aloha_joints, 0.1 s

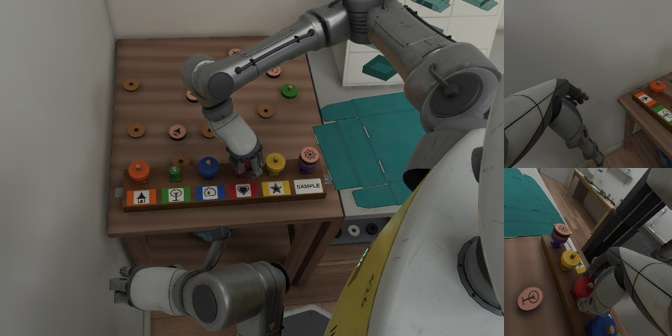R joints 41 60 -60 114 101 -91 -104, 418 -281 849, 0 -1 -100, -95 31 0, 39, tips 14 23 134, 26 77 135, 7 78 136, -11 44 70. L joints 2 7 -56 134 -34 -105 80, 410 46 926, 19 -29 -94, -86 -51 -2, 104, tips 9 10 133, 25 -112 135, 6 -113 135, -11 -113 131. Torso joints 792. Base. Camera 202 209 1718, 19 -48 -86, -88 -47 7
[0.029, 0.122, -0.986, 2.331, -0.587, -1.829, 1.390, 1.00, 0.009, 0.010, 0.133, 0.025, -0.112, 0.135, 0.006, -0.113, 0.135, -0.011, -0.113, 0.131, 0.722, 1.051, -1.055, 1.996, 1.760, -1.591, -1.819, 0.38, 0.014, 0.023, 0.134, 0.026, 0.077, 0.135, 0.007, 0.078, 0.136, -0.011, 0.044, 0.070, 0.792, 0.000, 0.000, 0.000]

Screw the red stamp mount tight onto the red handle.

[0.031, 0.121, -0.986, 2.334, -0.588, -1.833, 1.388, 1.00, 0.009, 0.010, 0.133, 0.025, -0.112, 0.135, 0.006, -0.113, 0.135, -0.011, -0.113, 0.131, 0.622, 1.155, -0.972, 2.032, 1.805, -1.324, -1.517, 0.22, 0.015, 0.044, 0.129, 0.025, 0.068, 0.133, 0.006, 0.066, 0.132, -0.011, 0.044, 0.067, 0.790, 0.000, 0.000, 0.000]
